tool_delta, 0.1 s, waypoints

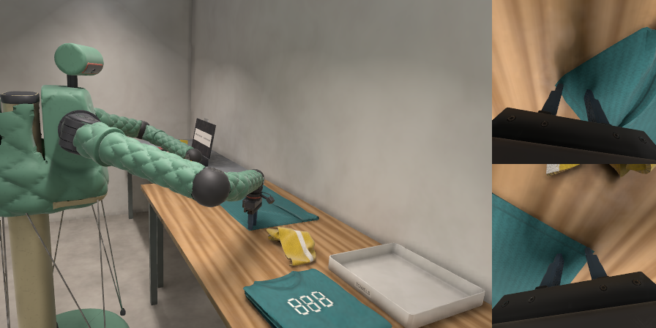R 56 629 1521, 0 100 0, -33 0 -94, 41. L -256 629 1906, 0 100 0, 97 0 23, 41. Base. Camera 644, 1 23 97, 100 -5 0

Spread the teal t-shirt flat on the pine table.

R499499503499499500497 L500501503500500499495 B500500500
